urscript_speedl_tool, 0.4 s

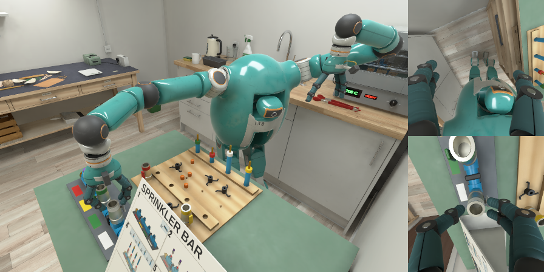R -255 495 425, 0 100 -1, 82 1 57, 37, tips 0 -28 145, 12 26 147, -12 27 146. L 460 304 775, 0 100 0, -94 0 -34, 126, tips 0 75 145, 12 -74 147, -12 -74 147. Base. Camera 635, 1 53 84, 100 -2 0

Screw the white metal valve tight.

speedl(in_tool([0.001, 0.000, 0.002, 0.00, 0.00, -0.07]), a=5) # right
rq_move(190) # right
set_thumb([0.000, 0.010, 0.000]) # right
set_index([0.000, -0.011, 0.000]) # right
set_middle([0.000, -0.009, 0.001]) # right
speedl(in_tool([0.000, 0.000, 0.000, 0.00, 0.00, 0.00]), a=5) # left
rq_move(0) # left
set_thumb([0.000, 0.000, 0.000]) # left
set_index([0.000, 0.000, 0.000]) # left
set_middle([0.000, 0.000, 0.000]) # left
set_base([0.000, 0.000, 0.000])
